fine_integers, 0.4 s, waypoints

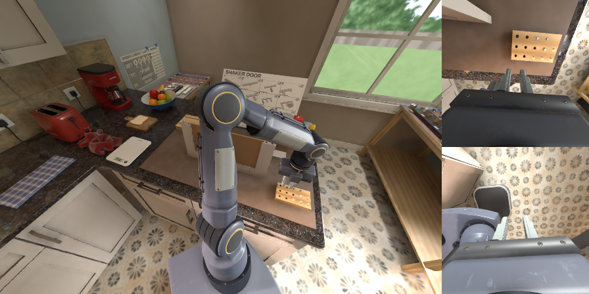R 201 -331 1125, -1 0 -100, 0 -100 0, 32. L 384 250 1065, -1 -1 -100, 70 -72 0, 18. Base. Head 65 45. Camera 5 74 1594, 30 64 -70, 91 -42 0
20099,-33070,112547,-31383,2,104,3231,38398,24958,106471,29043,11781,-148,1841,0,0,0,11383,7811

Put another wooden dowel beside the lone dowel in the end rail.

20142,-33078,112532,-31375,2,116,3231,43236,21227,100066,28999,11893,10,1841,2,-1,5,11361,7811
